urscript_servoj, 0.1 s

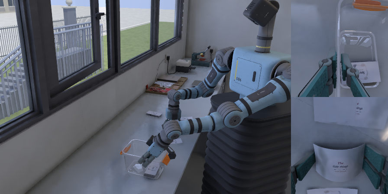R joints -11 36 111 36 -96 -59, 260 -349 11, 0 0 -100, -95 32 0, 86. L joints 54 -15 29 17 -61 -38, 586 -23 91, 32 -46 -83, -71 -70 11, 5. Torso joints 408. Camera 1015 937 792, -38 -85 -35, -91 40 2
servoj([-0.1866, 0.6294, 1.9299, 0.6227, -1.6789, -1.0379]) # right
rq_move(72) # right
servoj([0.9447, -0.2581, 0.5100, 0.2918, -1.0587, -0.6700]) # left
rq_move(244) # left
set_torso([0.408])

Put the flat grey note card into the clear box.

servoj([-0.1841, 0.6634, 1.9800, 0.6583, -1.7133, -0.9888]) # right
rq_move(75) # right
servoj([0.9420, -0.2595, 0.5140, 0.2880, -1.0555, -0.6682]) # left
rq_move(255) # left
